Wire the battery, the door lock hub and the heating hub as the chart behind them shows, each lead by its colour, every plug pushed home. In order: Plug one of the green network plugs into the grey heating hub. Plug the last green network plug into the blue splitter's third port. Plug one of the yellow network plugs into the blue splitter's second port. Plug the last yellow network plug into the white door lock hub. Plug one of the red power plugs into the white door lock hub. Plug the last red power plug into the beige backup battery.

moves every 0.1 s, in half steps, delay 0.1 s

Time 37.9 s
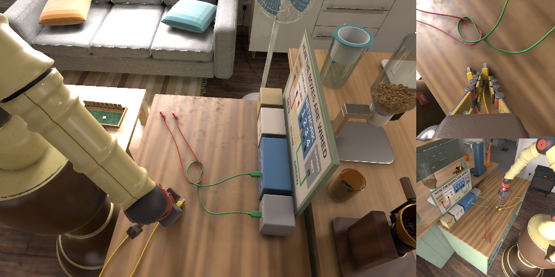C555 R471686319505595531573517434014e415534326

hold
hold
hold
R498490504497500501500
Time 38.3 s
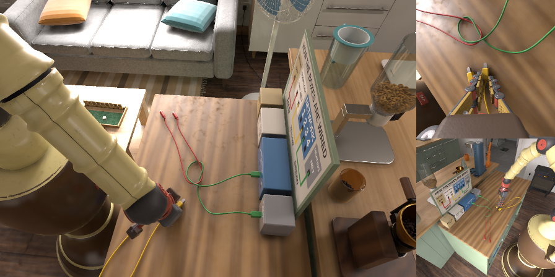C555 R471686319505595531573517434013e415534326

R498482504496502500500
R500468509489504499500
R501458516485508499500
R500454527473512500500
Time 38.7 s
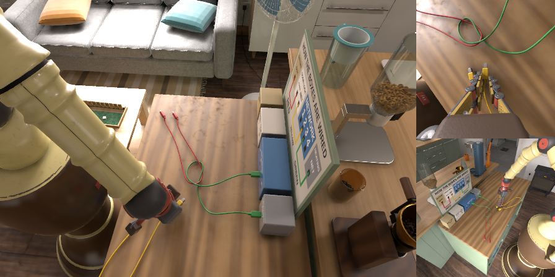C555 R471682320506596526572514432013e411529331

R495458538467516499500
R492468543463518498500
R491478540466516497500
R492484539469516496500
